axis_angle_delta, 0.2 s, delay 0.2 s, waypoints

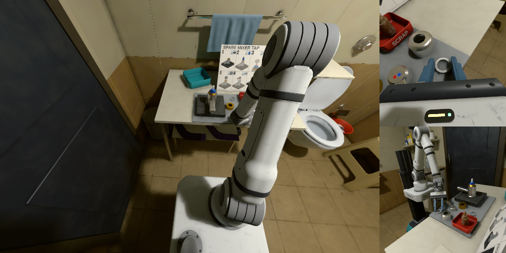R 525 -198 29, 51 -64 -58, -78 -62 -1, 33. Base. Camera -3 155 622, 59 4 -80, 7 -100 0

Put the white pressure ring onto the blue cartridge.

position: 1.0 2.5 6.0; rotation: -0.16 -0.25 0.96 1.0; gripper: 0.0
base: 0.0 0.0 0.0
